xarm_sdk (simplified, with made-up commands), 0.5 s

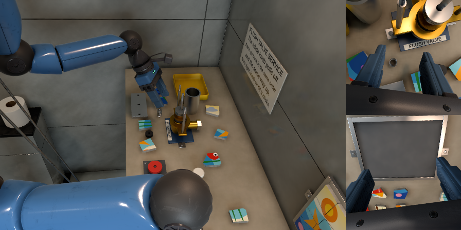R 327 -324 198, 0 0 -100, 0 100 0, 94. L 462 228 99, 41 -26 -87, -54 -84 0, 52. Base. Camera 253 -473 722, 25 68 -69, 96 -29 6
right.set_servo_cartesian([327.2, -324.1, 197.8, -180.0, 0.1, 180.0])
right.set_gripper_position(850)
left.set_servo_cartesian([462.3, 228.1, 98.8, -179.8, -29.1, -32.6])
left.set_gripper_position(471)
base.move(0.0, 0.0, 0.0)

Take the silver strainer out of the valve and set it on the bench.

right.set_servo_cartesian([327.4, -324.2, 197.8, -180.0, 0.1, 180.0])
left.set_servo_cartesian([488.1, 163.5, 122.5, -179.8, -29.9, -17.8])
base.move(0.1, 0.0, 0.0)
